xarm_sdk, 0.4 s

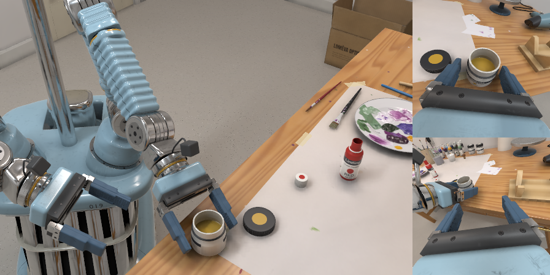R 572 196 74, 36 87 -34, 92 -39 0, 90. L 574 360 26, 80 41 -44, 45 -89 0, 87. Camera 1075 300 683, -75 9 -65, 11 99 0
right.set_servo_cartesian([572.1, 195.8, 73.6, -179.5, -69.9, 66.8])
right.set_gripper_position(814)
left.set_servo_cartesian([573.8, 360.1, 25.6, -180.0, -64.0, 26.8])
left.set_gripper_position(788)

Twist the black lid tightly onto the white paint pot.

left.set_servo_cartesian([560.7, 354.0, 33.4, -179.7, -63.8, 26.5])
left.set_gripper_position(814)
